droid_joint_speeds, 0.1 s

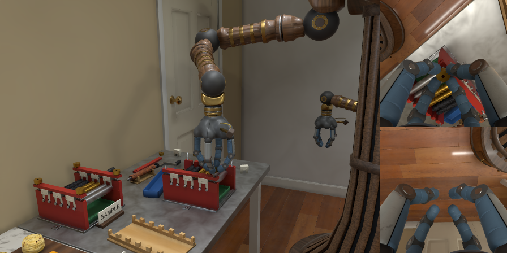R joints -50 -24 51 116 18 -100 -66, 421 -357 725, 0 -1 -100, 32 95 -1, 31, tips 0 -25 178, 26 0 179, 0 26 178, -26 0 179. L joints 31 86 113 117 -75 -72 154, 124 730 922, 0 0 -100, -57 82 0, 21, tips 0 20 177, 21 0 178, 0 -21 178, -19 0 178. Torso joints 414. Base. Camera -685 1362 1309, 81 -54 -23, -56 -83 -3

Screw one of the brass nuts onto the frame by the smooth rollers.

[0.00, 0.00, 0.00, 0.00, 0.00, 0.00, 0.00, 0.84, 0.000, 0.000, 0.000, 0.000, 0.000, 0.000, 0.000, 0.000, 0.000, 0.000, 0.000, 0.000, 0.00, -0.04, 0.04, -0.01, 0.05, 0.02, 0.00, 0.97, 0.000, 0.000, 0.000, 0.000, 0.000, 0.000, 0.000, 0.000, 0.000, 0.000, 0.000, 0.000, 0.000, 0.000, 0.000, 0.00]
